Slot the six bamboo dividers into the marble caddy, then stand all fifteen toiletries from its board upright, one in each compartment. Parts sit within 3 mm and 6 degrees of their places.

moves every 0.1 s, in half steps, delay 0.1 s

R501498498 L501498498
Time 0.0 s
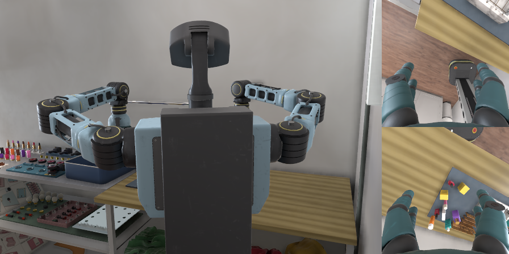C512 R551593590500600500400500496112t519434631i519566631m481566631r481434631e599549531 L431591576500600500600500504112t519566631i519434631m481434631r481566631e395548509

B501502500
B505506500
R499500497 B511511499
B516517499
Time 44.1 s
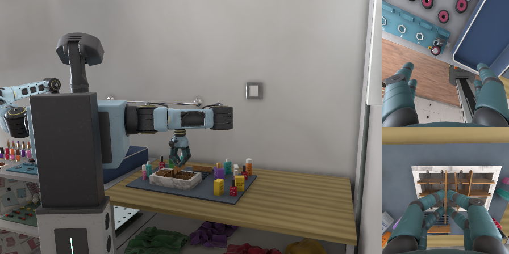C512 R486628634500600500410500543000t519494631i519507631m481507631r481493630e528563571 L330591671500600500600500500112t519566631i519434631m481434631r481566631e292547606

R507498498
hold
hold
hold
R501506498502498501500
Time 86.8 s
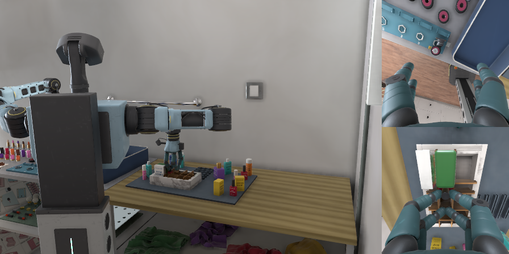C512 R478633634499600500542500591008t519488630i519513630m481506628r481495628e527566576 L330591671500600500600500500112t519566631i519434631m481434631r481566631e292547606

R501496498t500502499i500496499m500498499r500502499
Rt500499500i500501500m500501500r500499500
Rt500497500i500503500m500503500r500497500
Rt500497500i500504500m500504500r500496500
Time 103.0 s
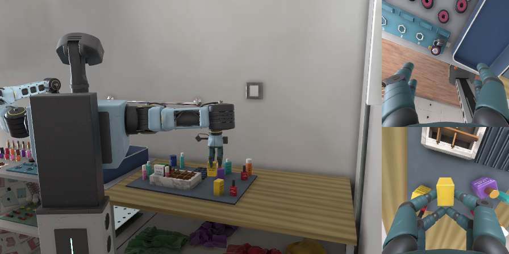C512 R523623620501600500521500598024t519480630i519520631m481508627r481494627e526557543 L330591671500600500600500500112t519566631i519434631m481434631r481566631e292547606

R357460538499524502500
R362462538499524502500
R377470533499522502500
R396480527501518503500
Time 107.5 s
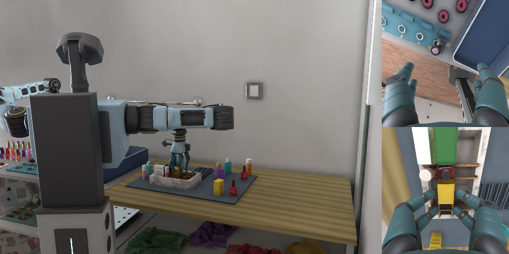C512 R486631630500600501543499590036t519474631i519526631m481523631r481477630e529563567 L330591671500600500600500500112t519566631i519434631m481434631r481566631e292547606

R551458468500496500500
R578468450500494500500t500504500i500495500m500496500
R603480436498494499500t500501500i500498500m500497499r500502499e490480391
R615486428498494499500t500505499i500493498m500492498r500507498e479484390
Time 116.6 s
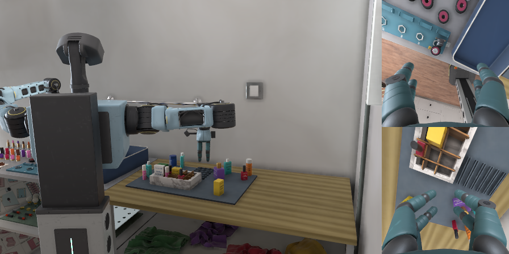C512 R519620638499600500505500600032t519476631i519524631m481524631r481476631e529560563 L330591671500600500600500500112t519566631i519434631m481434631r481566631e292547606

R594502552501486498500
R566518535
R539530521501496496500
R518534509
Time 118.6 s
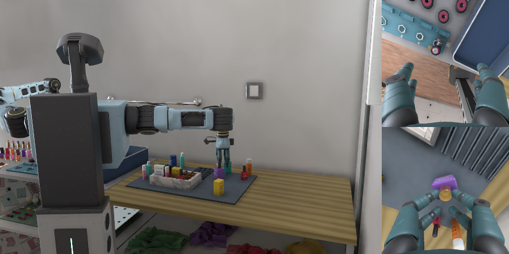C512 R537633647500600500496500600019t519483631i519517631m481513630r481486630e528565572 L330591671500600500600500500112t519566631i519434631m481434631r481566631e292547606

Rt500509496m500489495r500511495
Rt500511496i500484494m500491496r500509496
Rr500506498
R498486499m500495498
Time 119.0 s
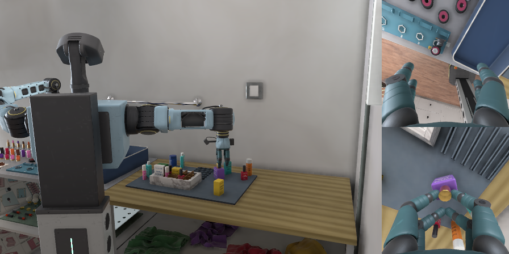C512 R537634647500600500496500600017t519483630i519516631m481506627r481493627e528565572 L330591671500600500600500500112t519566631i519434631m481434631r481566631e292547606

R494472500500498500500
R472456500500490500500
R445446503500480500500
R412442506500468500500
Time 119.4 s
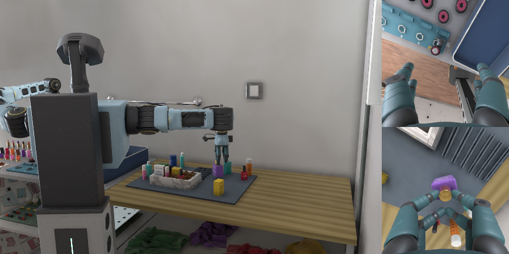C512 R533627648500600500491500600017t519484630i519517631m481506627r481494627e528564571 L330591671500600500600500500112t519566631i519434631m481434631r481566631e292547606

R386444508500460500500
R368448510497454501500
R359452511497450501500e492500544 Le503500503
R355456512499448502500
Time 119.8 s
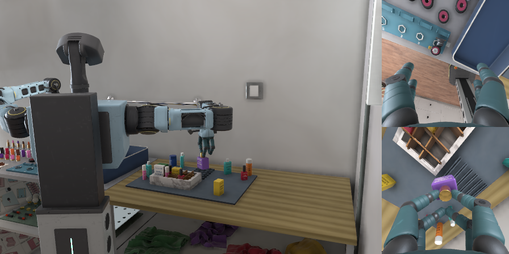C512 R511618650501600500465500594017t519484630i519517631m481506627r481494627e528564575 L330591671500600500600500500112t519566631i519434631m481434631r481566631e292547606

R355460512499446502500
R362466510499448502500
R371470509499452502500
R388476507499460502500
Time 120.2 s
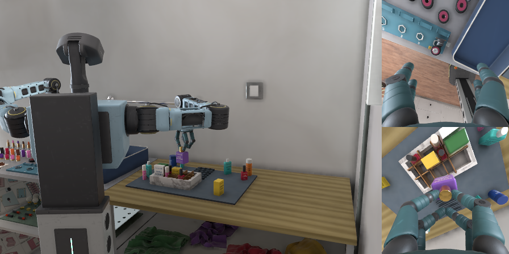C512 R486611652501600500437500578017t519484630i519517631m481506627r481494627e524565586 L330591671500600500600500500112t519566631i519434631m481434631r481566631e292547606

R408486506499468502500
R435500503500476500500
R459514502500484500500
R481522499
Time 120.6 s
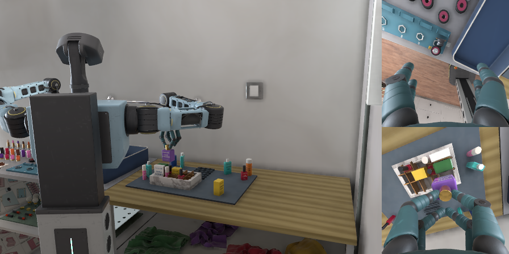C512 R473611653501600500425501566017t519484630i519517631m481506627r481494627e520566595 L330591671500600500600500500112t519566631i519434631m481434631r481566631e292547606

R494522500
R499514497
R501506498
R501502498
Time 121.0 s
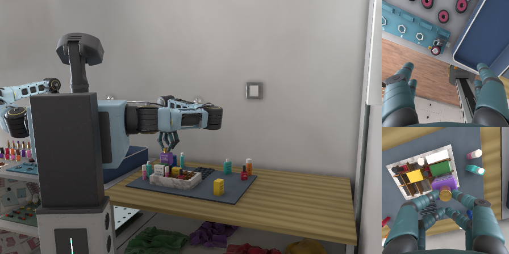C512 R472614654501600500424501565017t519484630i519517631m481506627r481494627e520567595 L330591671500600500600500500112t519566631i519434631m481434631r481566631e292547606

hold
hold
hold
R501512498501498503500
R501524498503498503500
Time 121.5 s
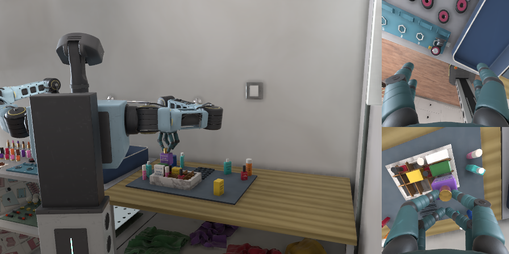C512 R472614654501600500424501565017t519484630i519517631m481506627r481494627e520567595 L330591671500600500600500500112t519566631i519434631m481434631r481566631e292547606

R501534498503498503500
R501534498
R501532498501498503500
R501532498
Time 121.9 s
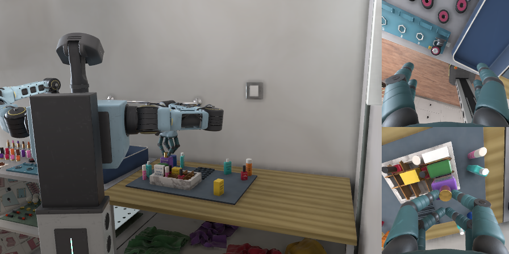C512 R472620654499600501423498564017t519484630i519517631m481506627r481494627e521568594 L330591671500600500600500500112t519566631i519434631m481434631r481566631e292547606

R501538498
R499544497
R499538497
R499526497
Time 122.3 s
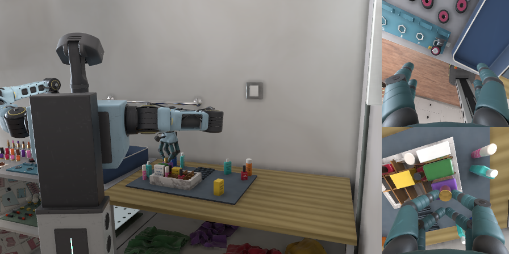C512 R472628654498600501423498564017t519484630i519517631m481506627r481494627e521570593 L330591671500600500600500500112t519566631i519434631m481434631r481566631e292547606

R501512498
hold
hold
hold
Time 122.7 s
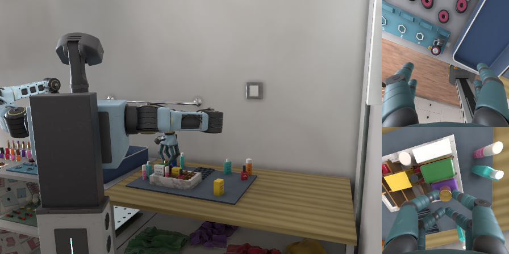C512 R472630654498600501423498564017t519484630i519517631m481506627r481494627e521571593 L330591671500600500600500500112t519566631i519434631m481434631r481566631e292547606

R501500498t500507498i500487495m500496498r500504498
Rt500502500i500496499m500499500r500501500
Rt500499500i500501500m500501500r500499500
Rt500497500i500503500m500503500r500497500
Rt500496500i500504500m500504500r500496500
R501496498
R501484498t500499500m500507501r500493501
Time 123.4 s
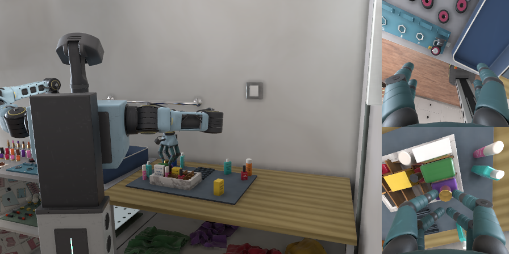C512 R472630654498600501423498564024t519480630i519520631m481509628r481490627e521571593 L330591671500600500600500500112t519566631i519434631m481434631r481566631e292547606

R500468500t500499500m500509502r500492502e497486507
R500456513501492498500i500501500m500509503r500491503
R499452532503482497500t500494500i500506500m500512502r500488502
R499466566506464496500t500488501i500512500m500516502r500484502
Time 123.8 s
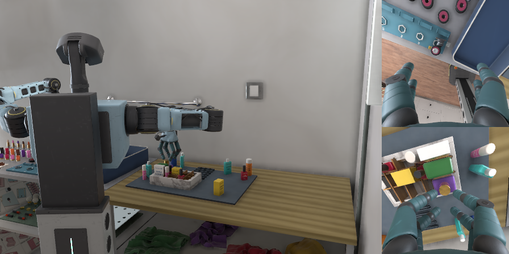C512 R472624656499600502420498560030t519477631i519523631m481520630r481480630e520569595 L330591671500600500600500500112t519566631i519434631m481434631r481566631e292547606

R499482600508446495500m500513501
R499496628511430493500
R498502642514422492500
R499506645515420493500r500498500e426498577
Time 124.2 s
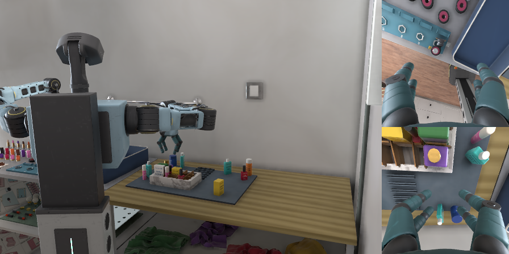C512 R472622674500600506405498531049t519467632i519533631m481532631r481468631e514570604 L330591671500600500600500500112t519566631i519434631m481434631r481566631e292547606

R499508639517422496500
R501508622516430497500
R499514604515442499500
R500528573511460500500
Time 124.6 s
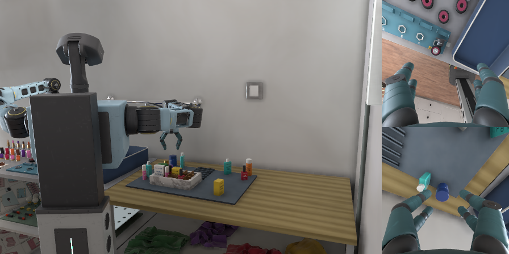C512 R472624700496599513402499482050t519467632i519533631m481533631r481467631e497570619 L330591671500600500600500500112t519566631i519434631m481434631r481566631e292547606

R500540545509474499500
R501542520
R502534507
hold
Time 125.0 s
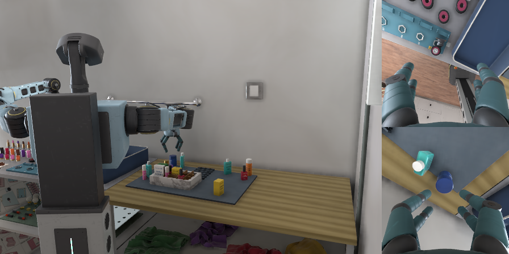C512 R472630707495599516404500470050t519467632i519533631m481533631r481467631e491572622 L330591671500600500600500500112t519566631i519434631m481434631r481566631e292547606

R501508496
hold
hold
R499498497
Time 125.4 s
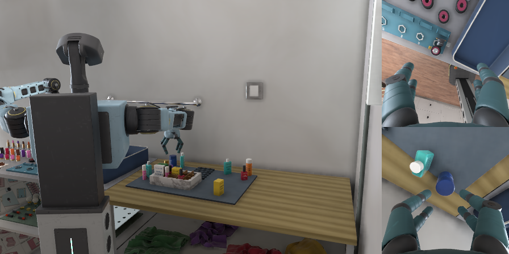C512 R472632707495598517404500470050t519467632i519533631m481533631r481467631e491573622 L330591671500600500600500500112t519566631i519434631m481434631r481566631e292547606

R499500497
R499506497
R501514498
R501522496
R501526496
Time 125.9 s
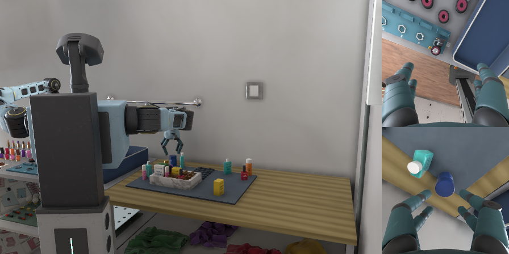C512 R472634707495598517404500470050t519467632i519533631m481533631r481467631e490574622 L330591671500600500600500500112t519566631i519434631m481434631r481566631e292547606

R501524496
R501516496t500506500i500494500m500494500r500506500
R501508498t500512500i500488500m500488500r500512500
R499504497t500513500i500488500m500488500r500512500
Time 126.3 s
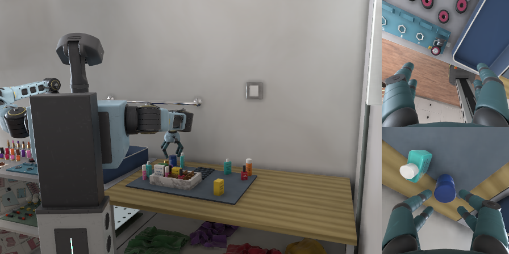C512 R472637707495599517404500470045t519470632i519531631m481530631r481469631e490575622 L330591671500600500600500500112t519566631i519434631m481434631r481566631e292547606

R499502497t500513500i500488500m500488500r500513500
Rt500503499i500496499m500498499r500502499
Rt500507496i500489496m500494497r500506497
Rt500511495i500482494m500490495r500510495
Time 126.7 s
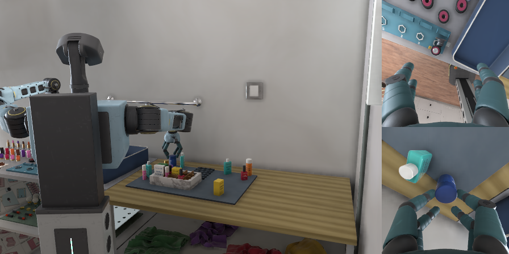C512 R472638707495598517404500470034t519476632i519526632m481519630r481481630e490576622 L330591671500600500600500500112t519566631i519434631m481434631r481566631e292547606

Ri500481494m500489496r500511496
R501498496
R501486496m500497499r500503499
R501472496i500482495
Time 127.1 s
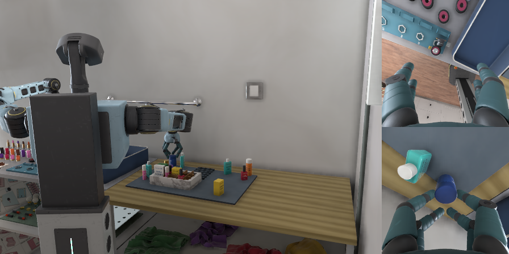C512 R472637707495599516404500470033t519477631i519526631m481509627r481491627e490575622 L330591671500600500600500500112t519566631i519434631m481434631r481566631e292547606

R502450490500502500500
R504436482500506500500
R507432464500512500500e544470478
R513436447500518500500
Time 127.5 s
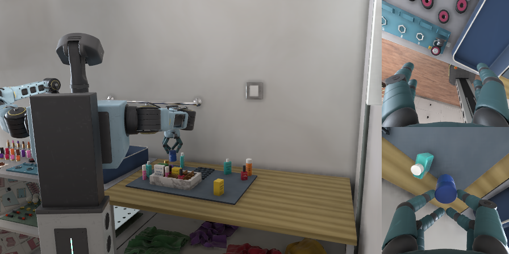C512 R472629705496598517404500473033t519477631i519526631m481509626r481491627e493573621 L330591671500600500600500500112t519566631i519434631m481434631r481566631e292547606

R519444428499524502500
R523452410499530502500
R528462391499538502500
R529470376497546501500
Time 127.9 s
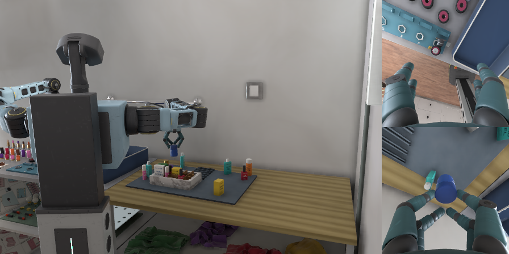C512 R476619690499598519400500491033t519477631i519526631m481509626r481491626e509568609 L330591671500600500600500500112t519566631i519434631m481434631r481566631e292547606

R534478365497550501500
R535484361497550501500
R534490363497550501500
R531496371496548500500
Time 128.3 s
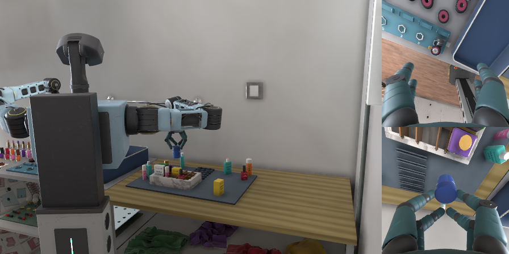C512 R483615666504598519402500522033t519477631i519526631m481509626r481491626e522567591 L330591671500600500600500500112t519566631i519434631m481434631r481566631e292547606

R528500386496542500500
R523506406497534501500
R515518433497524501500
R510528457497516501500
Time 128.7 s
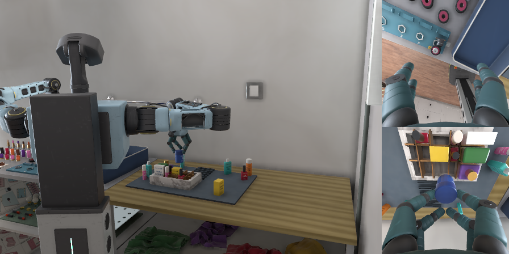C512 R487616648508598517410500543033t519477631i519526631m481509626r481491626e527564577 L330591671500600500600500500112t519566631i519434631m481434631r481566631e292547606

R505530476
R502524490
R500514496
R499506497
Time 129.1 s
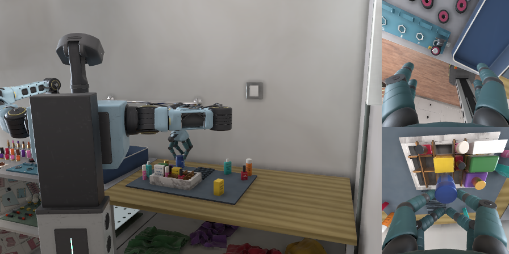C512 R488621646508598516411500546033t519477631i519526631m481509626r481491626e528565575 L330591671500600500600500500112t519566631i519434631m481434631r481566631e292547606

R499502497
hold
hold
hold
R501506498499500502500
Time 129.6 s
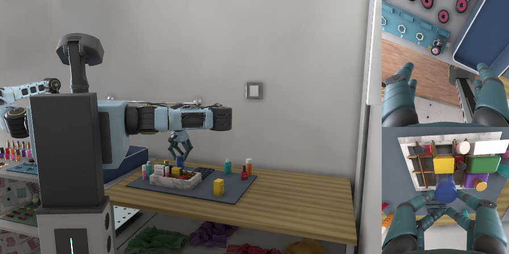C512 R488622646508598516411500546033t519477631i519526631m481509626r481491626e528565575 L330591671500600500600500500112t519566631i519434631m481434631r481566631e292547606

R503516499500500504500
R503522499
R503524499
R501526498
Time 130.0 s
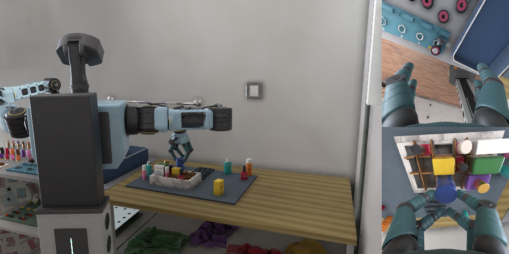C512 R488625646506599516411498546033t519477631i519526631m481509626r481491626e528565574 L330591671500600500600500500112t519566631i519434631m481434631r481566631e292547606

R501530498
R499536497
R499538497
R499530497
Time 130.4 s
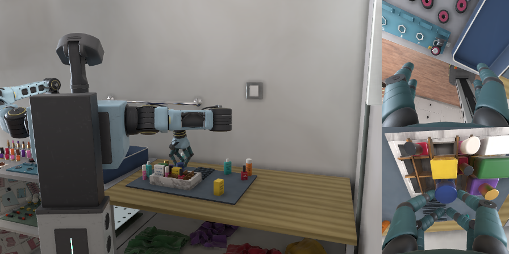C512 R488632646506599516411498546033t519477631i519526631m481509626r481491626e528566575 L330591671500600500600500500112t519566631i519434631m481434631r481566631e292547606

R499520497
hold
hold
hold
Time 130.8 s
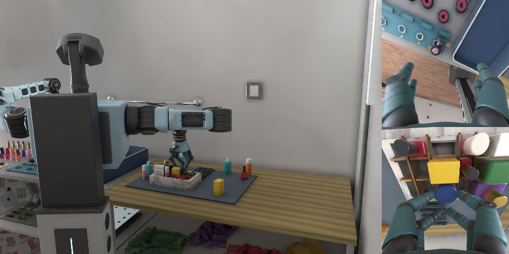C512 R488634646506599516411498546033t519477631i519526631m481509626r481491626e528567575 L330591671500600500600500500112t519566631i519434631m481434631r481566631e292547606

Rt500505499i500491498
Rt500499500i500499500
Rt500498500i500502500m500502500r500498500
Rt500496500i500504500m500505501r500495501
R501498498t500492500i500508500m500515503r500485503
R501496498m500517503r500483503
R501484498t500497500i500501500m500515503r500485503
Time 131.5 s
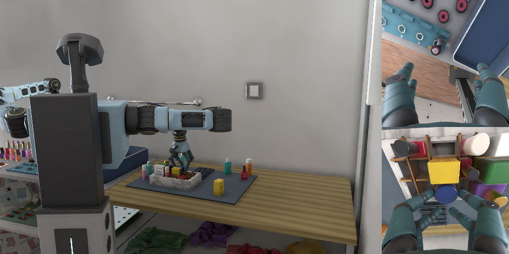C512 R488634646506599516411498546048t519469631i519533631m481520629r481480629e528567575 L330591671500600500600500500112t519566631i519434631m481434631r481566631e292547606

R498470499m500510502r500490502
R493446502m500506501
R485432505500502500500t500506500i500494500m500496501r500504501
R468436511497502501500t500511500i500489499m500496500r500504500e494494534
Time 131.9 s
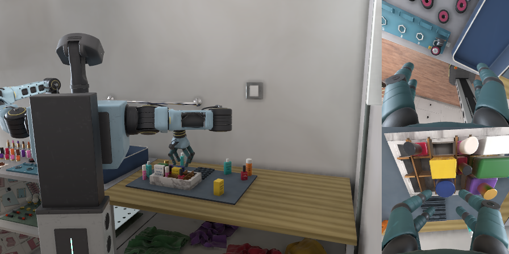C512 R487626646506599516412498547045t519470631i519531631m481529631r481471631e528566575 L330591671500600500600500500112t519566631i519434631m481434631r481566631e292547606

R447450521495502502500t500505500i500495499m500496500r500505500e484502560
R421470534490504503500t500505500i500495500m500495500r500505500e473508590
R398486543488504504500t500501500i500498500m500498500r500502500
R380494551485506505500t500505498i500492498m500493498r500507498
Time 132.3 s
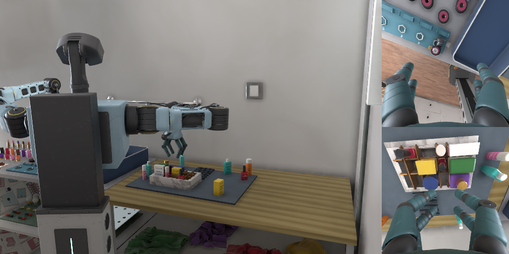C512 R477620651505599512412499548031t519477631i519524631m481524631r481477631e525566584 L330591671500600500600500500112t519566631i519434631m481434631r481566631e292547606

R373498553486506508500t500502500i500498500m500498500r500502500
R382500547489506507500t500505499i500493498m500493498r500508498
R400506539492504505500t499500500i500498500m500499500r500502500
R430520527494504504500t500499501i500501501m500501501r500498501
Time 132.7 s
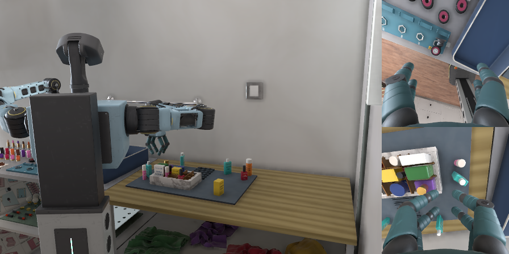C512 R455620660502600502414500551021t519481630i519518630m481519630r481482630e513569605 L330591672500600500600500500112t519566631i519434631m481434631r481566631e292547606

R459534517497502503500
R483536506m500502501
R496530500
R501518498
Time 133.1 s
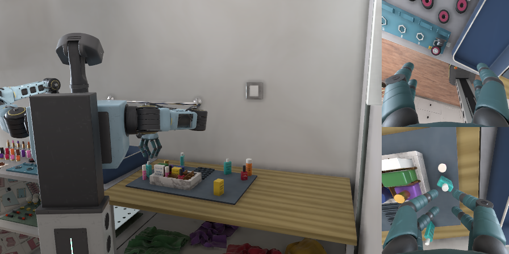C512 R448626663500600500415501553025t519479631i519520631m481520631r481479631e505573613 L330591671500600500600500500112t519566631i519434631m481434631r481566631e292547606

Ri500501500
hold
hold
R501512498
R501524498
